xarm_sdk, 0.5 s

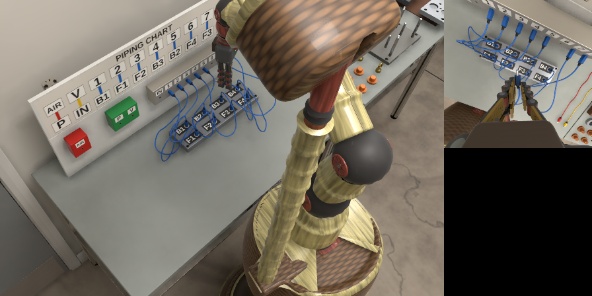R 569 -38 218, -1 0 -100, 64 -77 -1, 12. Base. Camera -272 497 1287, 48 -30 -83, -50 -87 2
arm.set_servo_cartesian([569.4, -38.3, 217.7, -179.5, 0.2, 39.5])
arm.set_gripper_position(80)
base.move(0.0, 0.0, 0.0)

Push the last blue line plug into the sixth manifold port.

arm.set_servo_cartesian([657.4, -84.6, 193.0, -180.2, -0.2, 14.2])
arm.set_gripper_position(0)
